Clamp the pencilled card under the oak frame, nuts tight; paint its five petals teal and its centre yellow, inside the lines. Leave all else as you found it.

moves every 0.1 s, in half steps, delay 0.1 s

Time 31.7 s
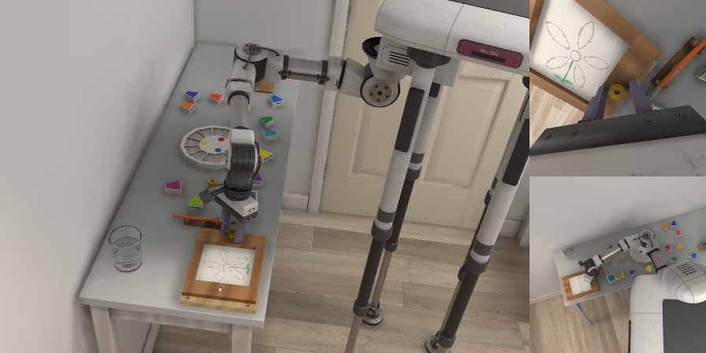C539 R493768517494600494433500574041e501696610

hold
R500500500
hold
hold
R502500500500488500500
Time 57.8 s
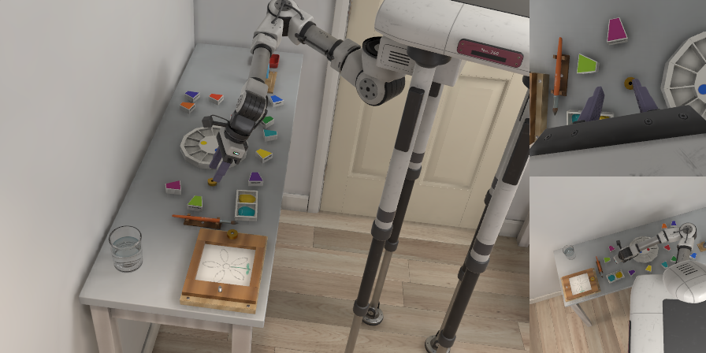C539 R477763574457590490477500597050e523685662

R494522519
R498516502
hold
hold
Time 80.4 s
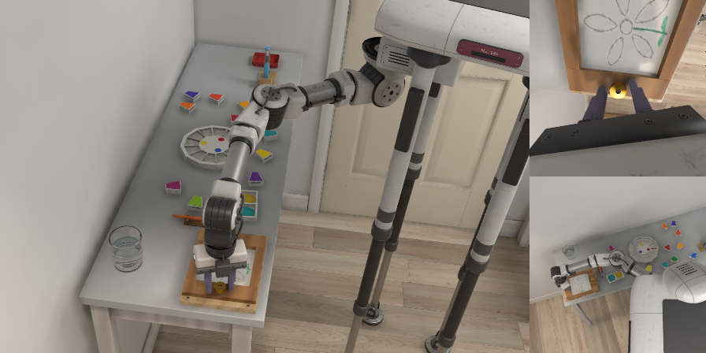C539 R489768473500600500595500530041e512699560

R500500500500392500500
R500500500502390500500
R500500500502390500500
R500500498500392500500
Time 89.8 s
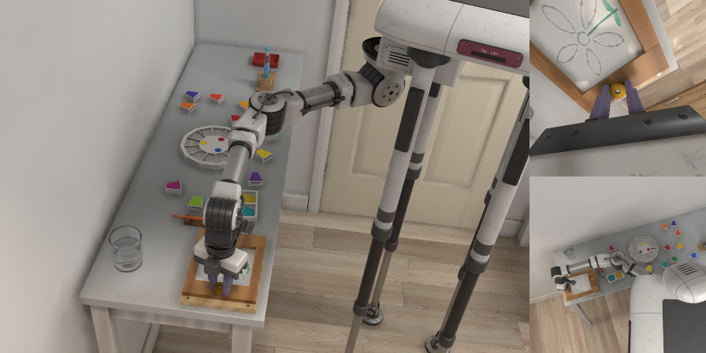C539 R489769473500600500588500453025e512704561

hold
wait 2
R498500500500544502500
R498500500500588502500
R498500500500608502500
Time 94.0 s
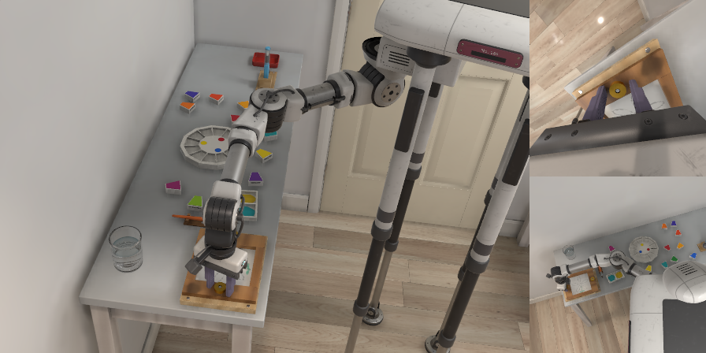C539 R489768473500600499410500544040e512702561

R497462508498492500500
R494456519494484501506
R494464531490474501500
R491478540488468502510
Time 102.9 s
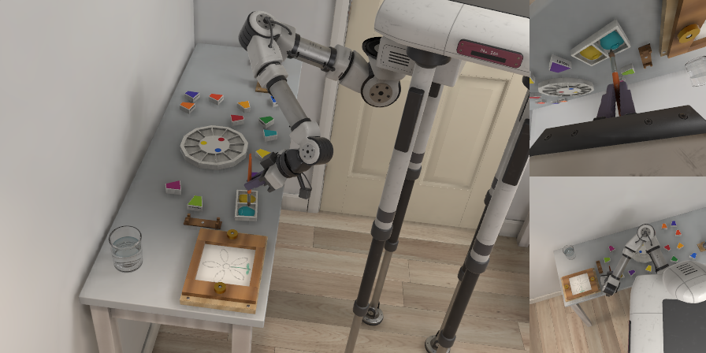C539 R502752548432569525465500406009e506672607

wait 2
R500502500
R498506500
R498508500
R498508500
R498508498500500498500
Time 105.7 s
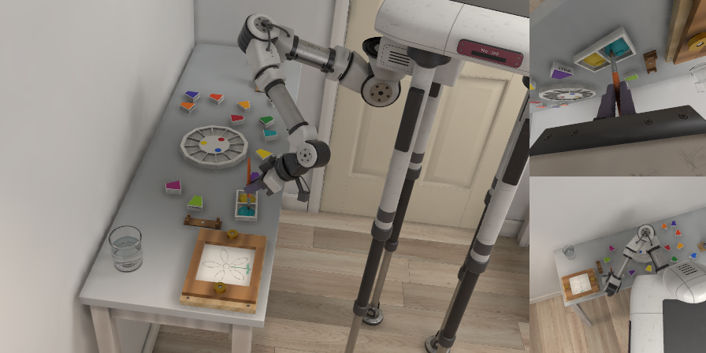C539 R502757549433570525465500406009e505675607

R491502481
R492502485
R497502496
R503502508
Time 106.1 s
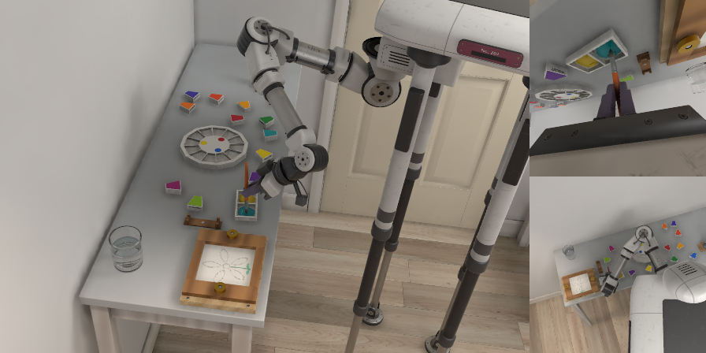C539 R500756546433570525465501406009e505675605

R506502517
R509502519
R507502519
R506502517
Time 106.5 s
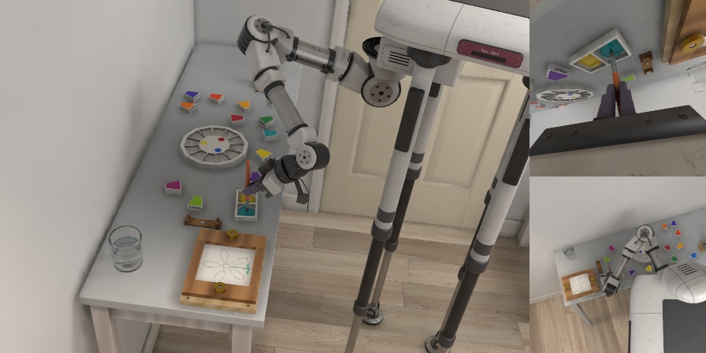C539 R501757548433570524466500406009e505675606

R501502506
R495502493
R492502483
R493502481
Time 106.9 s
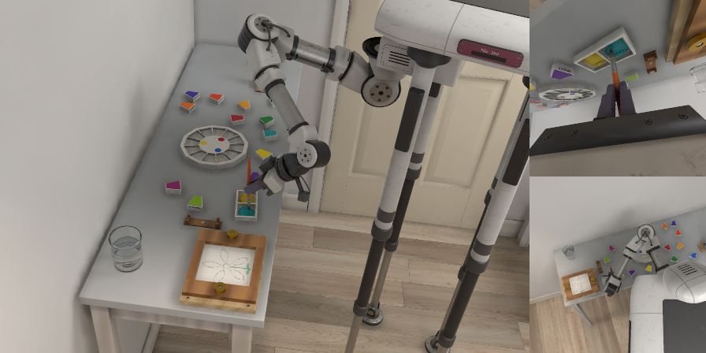C539 R502757549433570525465500406009e505675607

R493502481
R494502483
R497502494
R503502508
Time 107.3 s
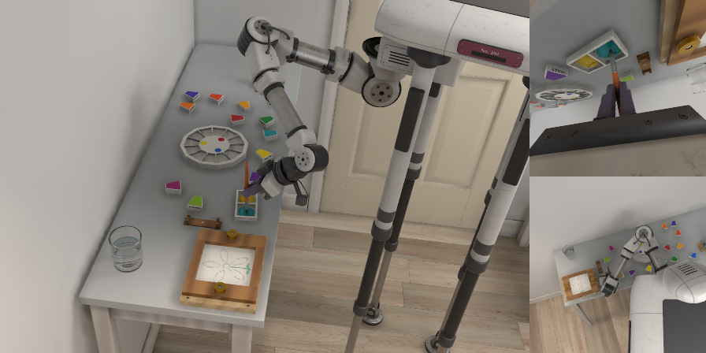C539 R501757545433570525465501406009e505675604

R506502517
R507502521
R505502520
R504502518
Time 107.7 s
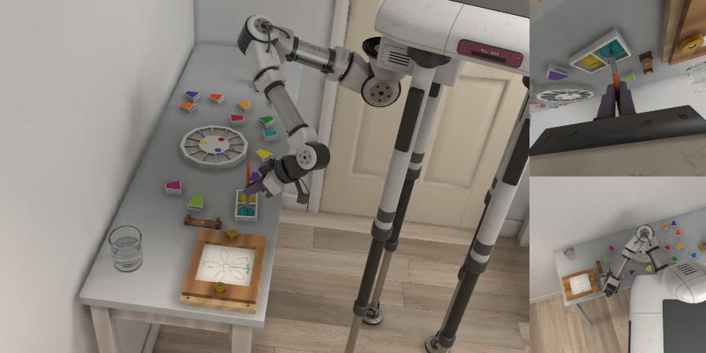C539 R502757548433570524466500406009e505675606

R503498508
R500494498
R497492494
hold
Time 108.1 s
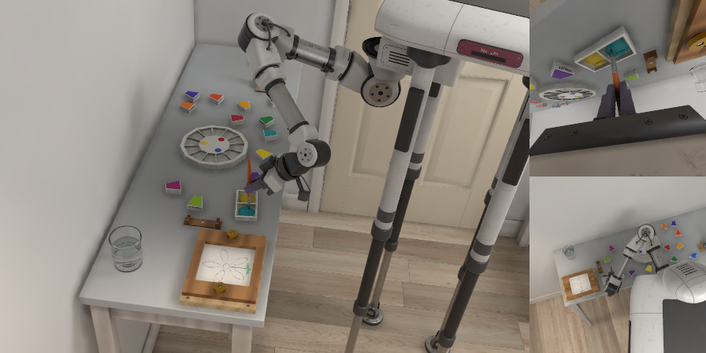C539 R502756550433570525465500406009e505674608

hold
hold
R500492500
R499480496500498500500
R493468481500492500500
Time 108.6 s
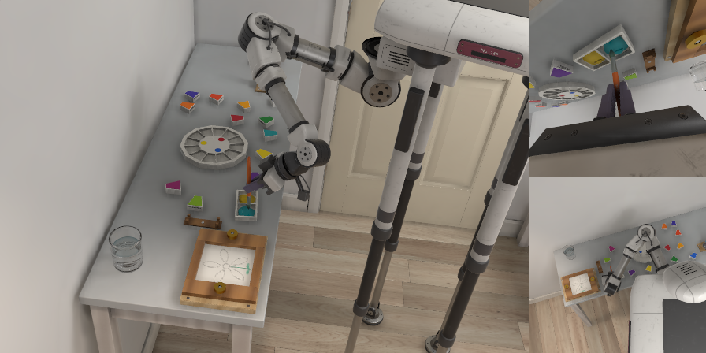C539 R502755549433570525465500406009e506673608

R487460461500484500500
R480466438500476500500
R477476418500468500500e492514489
R474482411498464498500e486536490
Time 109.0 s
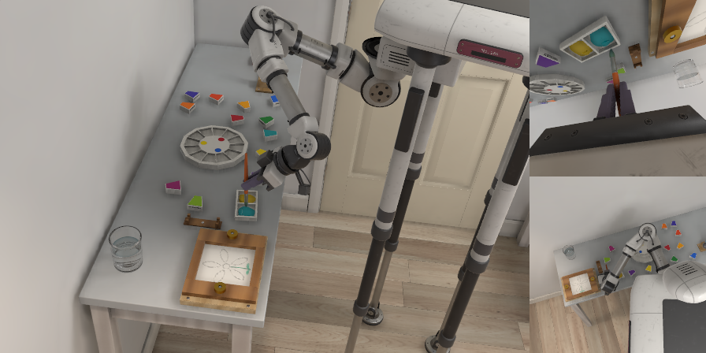C539 R499748542431570518476500403009e507669607

R474486411498464498500e490526487
R474490409498464500500
R475496408500464500500
R476502410500464498500
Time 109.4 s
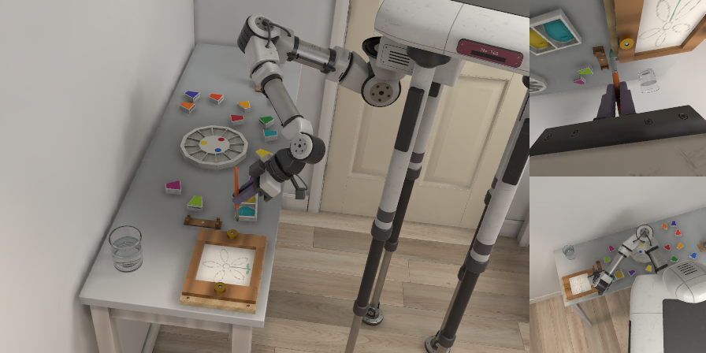C539 R494744522430571499501500400009e505674604

R474506415500466498500
R480520430498472498500
R487534447498478500500
R494534471500488500500
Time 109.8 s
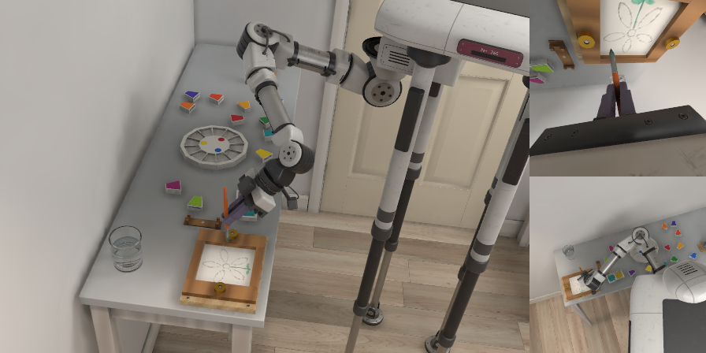C539 R489746505433572483525500403009e505677598

R499524490500496500500
R500514500
hold
hold
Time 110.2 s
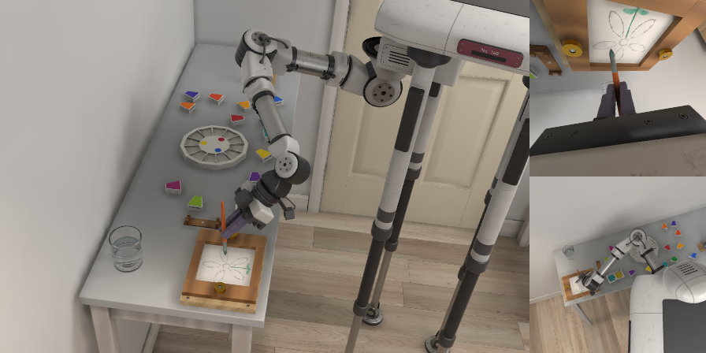C539 R488751501433572479530500405009e504680596

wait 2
R500502498
R499504496
R499506496
R499506496
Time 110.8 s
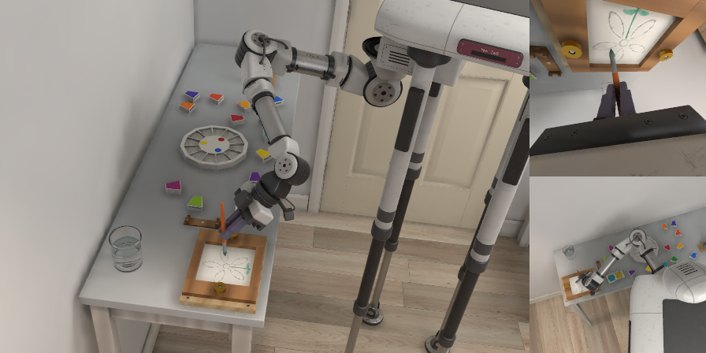C539 R488752501433572479530500405009e504680596

R500508498
R500510500
R500510500
R500510500
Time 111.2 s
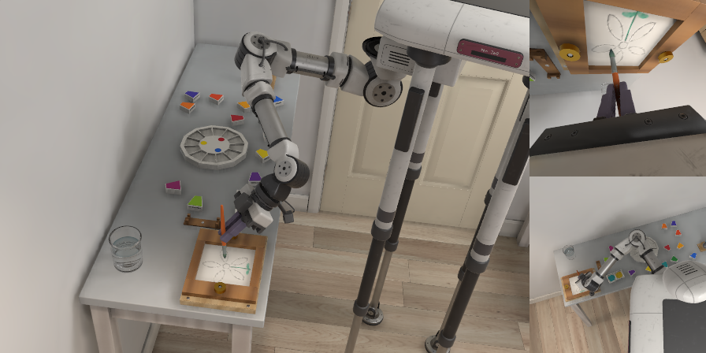C539 R488754500433572479530500405009e504681595

R500500500
hold
hold
hold
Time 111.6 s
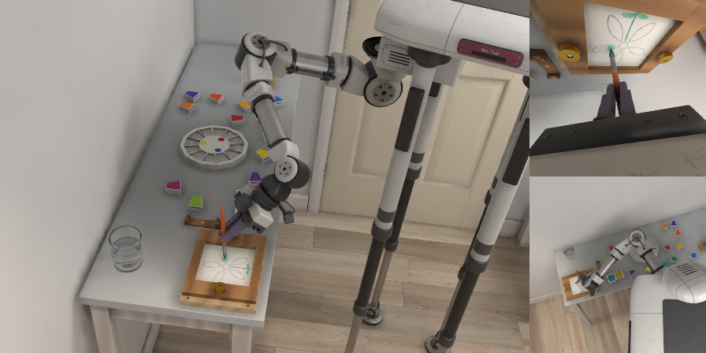C539 R488754500433572479530500405009e504681595

hold
hold
R497500508
R494502515
R494502519
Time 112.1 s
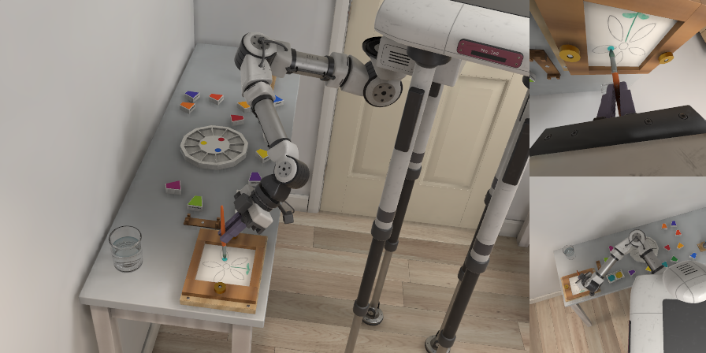C539 R488754501433572479530500405009e504681595

R496502519
R496502519
R498502518500500500500
R500502516
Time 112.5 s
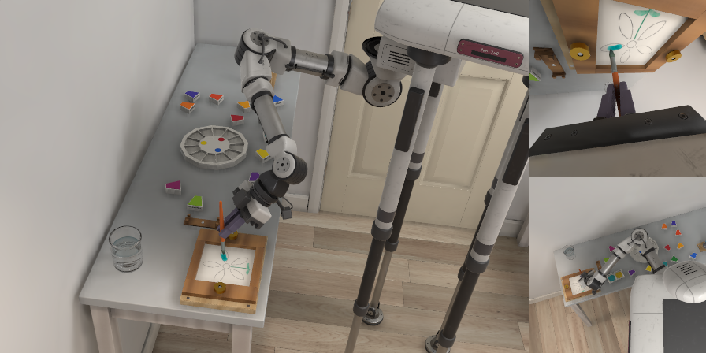C539 R487754504433571479530500405009e503681599

R502502512
R503502504
R503502495
R506502487
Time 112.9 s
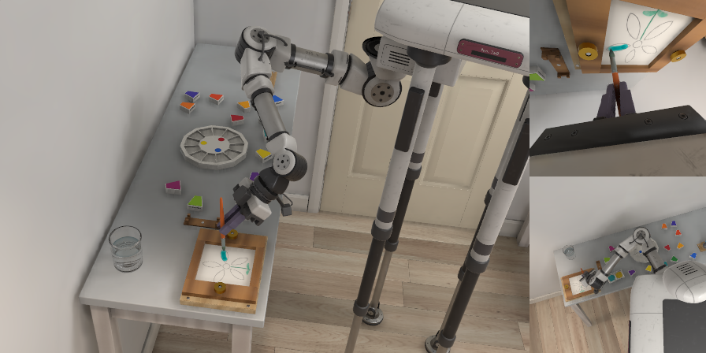C539 R487754507433571479530500405009e503680601

R506502483
R506502481
R503502479
R501502478
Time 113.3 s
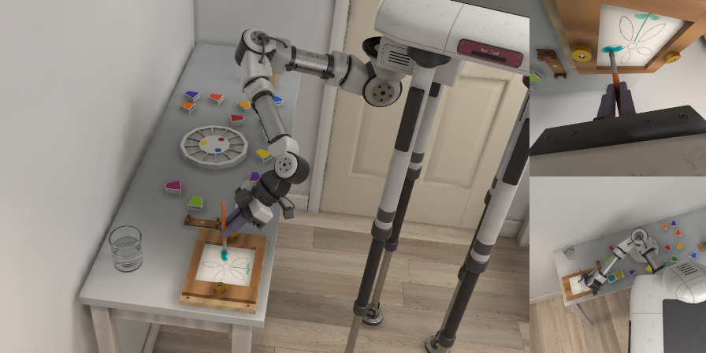C539 R488754504433571479530500405009e504681598

R501502478
R500502484
hold
hold
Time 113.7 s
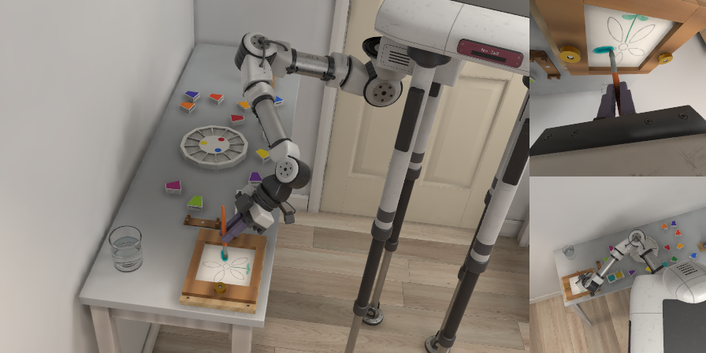C539 R488754500433571479530500405009e504681594

hold
R500498498
R497494496
R490494489
